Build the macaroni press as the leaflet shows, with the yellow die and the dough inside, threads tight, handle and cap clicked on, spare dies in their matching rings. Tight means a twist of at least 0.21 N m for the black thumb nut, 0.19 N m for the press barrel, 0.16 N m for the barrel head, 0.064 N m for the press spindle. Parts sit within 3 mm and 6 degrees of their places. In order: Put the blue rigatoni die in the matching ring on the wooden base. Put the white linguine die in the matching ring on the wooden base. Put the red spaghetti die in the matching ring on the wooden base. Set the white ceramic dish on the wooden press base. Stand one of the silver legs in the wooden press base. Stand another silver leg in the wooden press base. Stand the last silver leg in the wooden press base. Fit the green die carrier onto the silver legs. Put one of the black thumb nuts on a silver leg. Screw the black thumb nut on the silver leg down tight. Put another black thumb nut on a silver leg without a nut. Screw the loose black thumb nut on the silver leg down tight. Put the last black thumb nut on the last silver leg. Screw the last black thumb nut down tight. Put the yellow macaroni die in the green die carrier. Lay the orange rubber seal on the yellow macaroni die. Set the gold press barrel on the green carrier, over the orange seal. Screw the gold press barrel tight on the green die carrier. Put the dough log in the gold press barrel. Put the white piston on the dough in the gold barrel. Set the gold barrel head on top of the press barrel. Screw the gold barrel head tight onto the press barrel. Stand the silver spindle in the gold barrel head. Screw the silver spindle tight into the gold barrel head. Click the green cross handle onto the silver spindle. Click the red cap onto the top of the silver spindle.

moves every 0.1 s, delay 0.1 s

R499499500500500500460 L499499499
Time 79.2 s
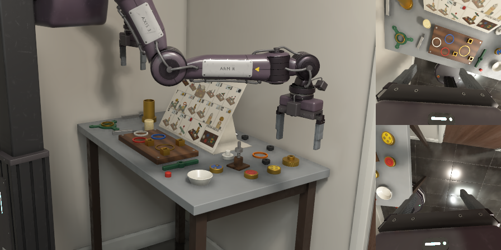C516 R576606566500600500569500428110e485551558 L447579710500600500569500428110e379481712

R495500506500499500460
R488501515500496500460
R480503525500493500460 L498500500
R475506533500489500500
R473507537500487500500
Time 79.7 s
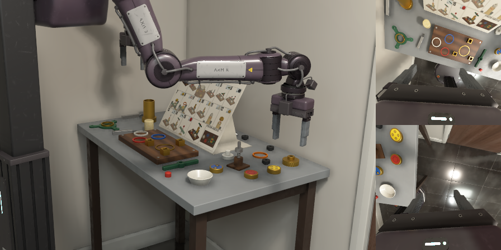C516 R570607574500600500575500433070e481553560 L448579710500600500569500428110e379481712

R473507537500485500500
R474508536501483500500
R474509534501483500500
R475509534500482500500
R475509533500482500500
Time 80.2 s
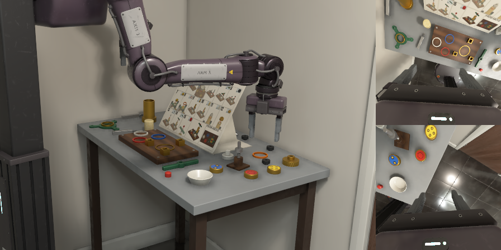C516 R556612594500600500591500459066e471556562 L447579710500600500569500428110e379481712

R476510533500481500500
R476512533501481500500
R476513532501481500500
R476513532500481500500
R476514532500482500500
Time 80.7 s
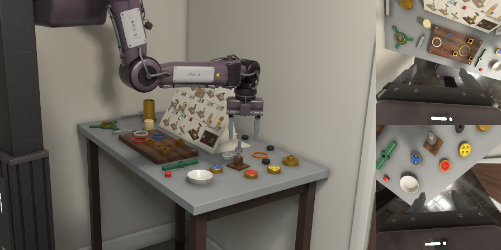C516 R543618613500600500600500494066e467557563 L447579710500600500569500428110e379481712

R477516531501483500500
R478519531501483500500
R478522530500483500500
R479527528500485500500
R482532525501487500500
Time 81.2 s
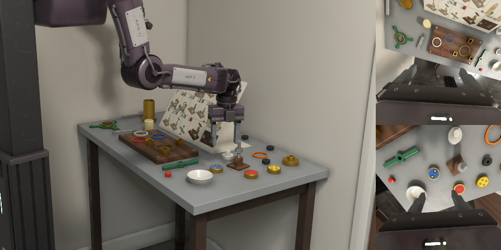C516 R530630630500600499596500527066e468556566 L447579710500600500569500428110e379481712

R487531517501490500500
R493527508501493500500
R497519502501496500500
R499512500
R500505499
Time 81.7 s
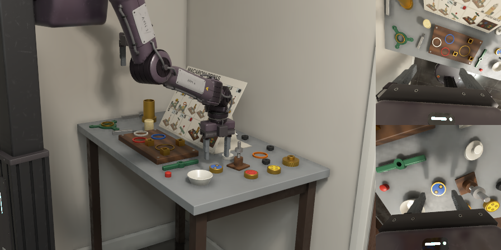C516 R525644637500600500591500541066e473554571 L447579710500600500569500428110e379481712

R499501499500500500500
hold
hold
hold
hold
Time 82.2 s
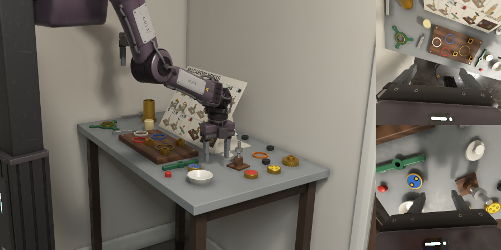C516 R525645637500600500591500541066e474553572 L447579710500600500569500428110e379481712

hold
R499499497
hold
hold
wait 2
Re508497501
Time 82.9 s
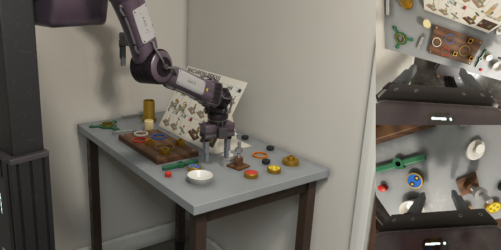C516 R525645637500600500591500541066e474554571 L447579710500600500569500428110e379481712

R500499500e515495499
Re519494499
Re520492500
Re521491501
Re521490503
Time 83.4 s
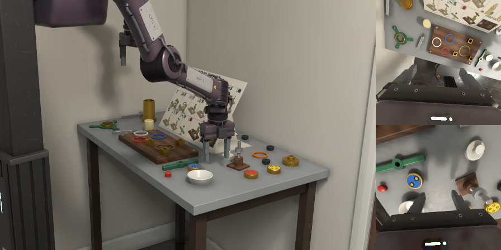C516 R525645637500600500591500541066e480552570 L447579710500600500569500428110e379481712

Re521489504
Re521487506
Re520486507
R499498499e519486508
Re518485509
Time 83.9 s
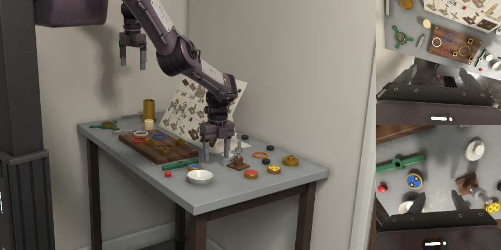C516 R525645637500600500591500541066e491546571 L447579710500600500569500428110e379481712

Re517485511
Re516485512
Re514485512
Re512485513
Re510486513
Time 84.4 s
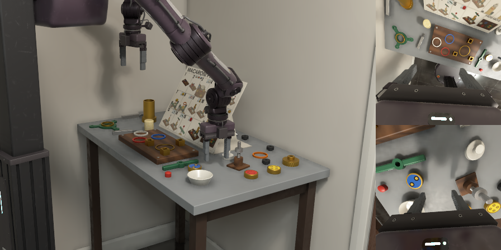C516 R525645637500600500591500541066e500539574 L447579710500600500569500428110e379481712

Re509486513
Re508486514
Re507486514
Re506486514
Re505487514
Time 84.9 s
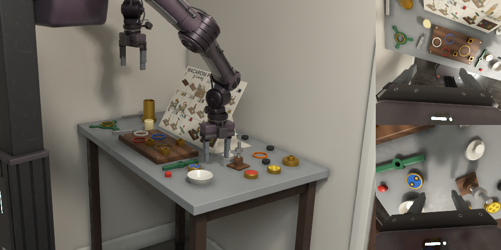C516 R525645637500600500591500540066e505532579 L447579710500600500569500428110e379481712

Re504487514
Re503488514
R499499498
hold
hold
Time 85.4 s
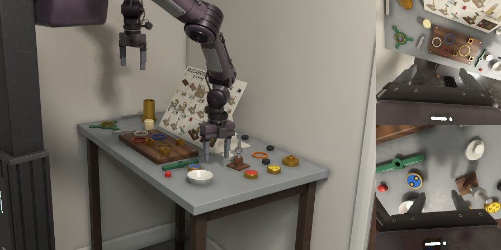C516 R525645637500600500591500540066e509525583 L447579710500600500569500428110e379481712

hold
R491492499500497500500
R482486500500493500500
R475482500500488500500
R469483499500484500500e509489497
R468491501500483500500
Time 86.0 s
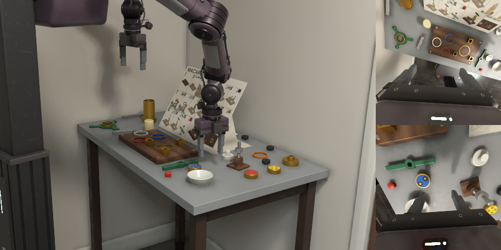C516 R519640637500600500587500550066e512523579 L447579710500600500569500428110e379481712

R470503500500485500500
R480512501500489500500
R492516499500494500500
R498513499500497500500
R499509498
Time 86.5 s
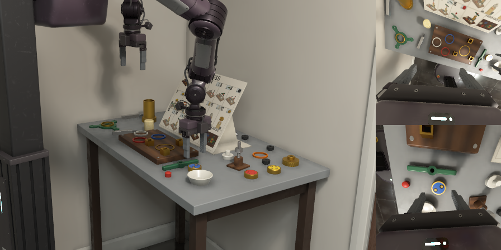C516 R507642638500600500573500569066e511523581 L447579710500600500569500428110e379481712

hold
hold
hold
hold
hold
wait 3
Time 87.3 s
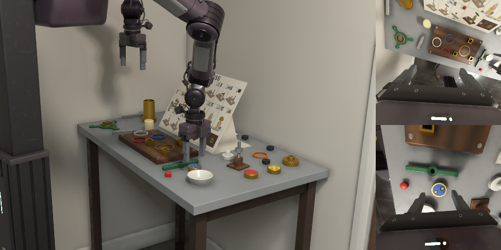C516 R507645638500600500572500569066e510524582 L447579710500600500569500428110e379481712

hold
R501508499
R502516500
R500518499500500501500
R500515499
R499510499
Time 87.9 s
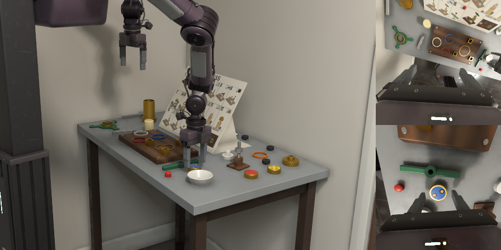C516 R507651638500600500572501569066e506528585 L447579710500600500569500428110e379481712

R499506499
hold
hold
hold
R500499499501501500460
R500499499500501500460
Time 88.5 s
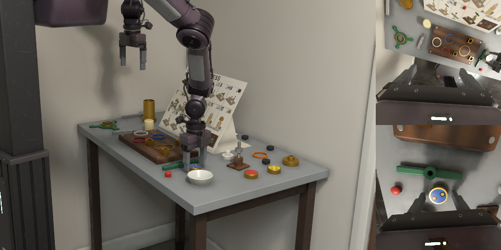C516 R507654638500600500572500569066e503530586 L447579710500600500569500428110e379481712

R500499498500500500460
hold
R500499498500500500460
R499499499500500500460
R499499499500500500490
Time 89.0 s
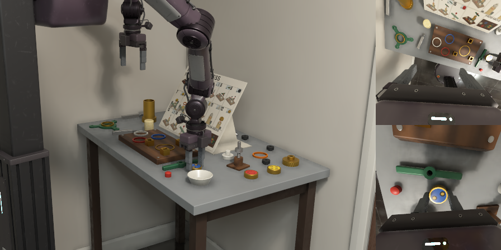C516 R507654638500600500572500569046e503530586 L447579710500600500569500428110e379481712

R499499499500500500490
R499499499500500500490
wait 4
R499487498500499500500
R499474498500497500500
R496462496500493500500
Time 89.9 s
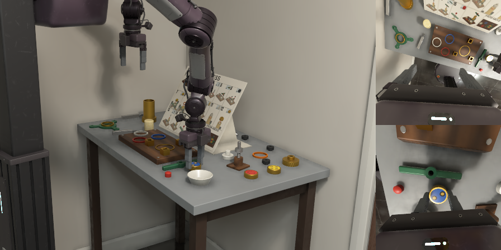C516 R507650638500600500572500570046e505529585 L447579710500600500569500428110e379481712

R491456492500489500500e525473486
R487456489500486500500e523472486
R482460486500484500500e518476487
R479463484500483500500
R477465482500483500500
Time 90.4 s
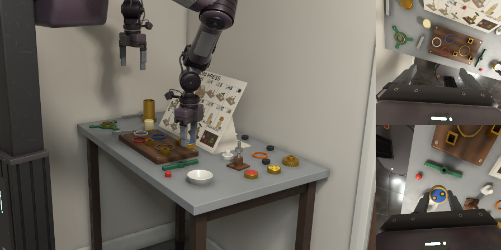C516 R500628633500600500553499585046e518515576 L447579710500600500569500428110e379481712

R474468481499483500500
R472470480499483500500
R471472479500484500500
R470474478500486501500
R473479480500490501500e503490498
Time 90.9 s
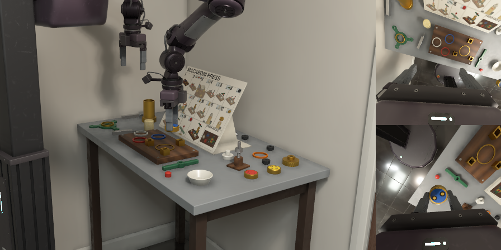C516 R486612622500600501524499597046e523507569 L447579710500600500569500428110e379481712

R479485484500494500500e501493502
R488492491e500498501
R496497497499499500500
hold
hold
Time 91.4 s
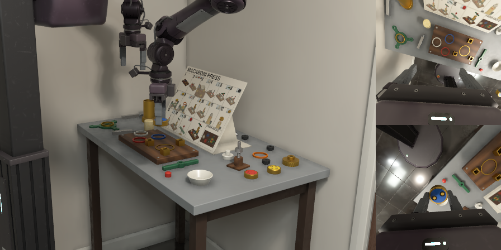C516 R478606617500600500515500599046e524504568 L447579710500600500569500428110e379481712

hold
B504501500
B510502501
B518503502
B525504502
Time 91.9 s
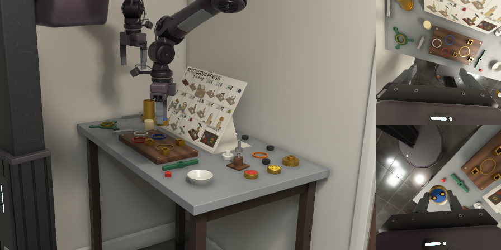C516 R480606619500600500515500599046e525504571 L448579712500600500569500428110e380481713

B531505502
B536507503
B540508504
B543508504
B545508504
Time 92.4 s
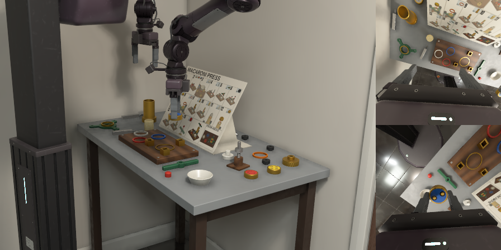C516 R491606636500600500514500599046e535504586 L459579729500600500570500429110e390481728

B546508504
L500499499 B545508504
B544507504
B541507503
R499499498 B537507503
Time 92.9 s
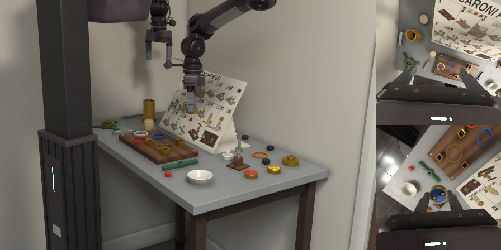C516 R505606658500600500513500599046e550504609 L471579750500600500571500430110e402481748

B532506503
B526504503
B519503502
R499499497501500500500 B513502501
hold
